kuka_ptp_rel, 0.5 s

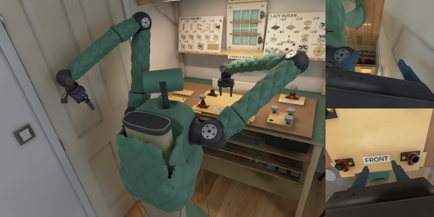R joints 128 36 -124 115 -66 70 60, 675 -114 164, 0 0 -100, 10 -100 0, 64. L joints 157 -3 24 135 20 84 13, -120 425 426, 33 12 -94, 6 99 15, 110. Torso joints 576. Base. Camera -765 -585 991, 69 51 -51, 52 -84 -14

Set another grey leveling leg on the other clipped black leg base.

R: PTP_REL {A1 -0.38, A2 9.67, A3 -1.14, A4 -0.04, A5 -3.62, A6 4.04, A7 -27.53}
L: PTP_REL {A1 -0.05, A2 0.00, A3 0.03, A4 -0.10, A5 0.02, A6 0.12, A7 0.06}
SET_torso({t1 -1.1})
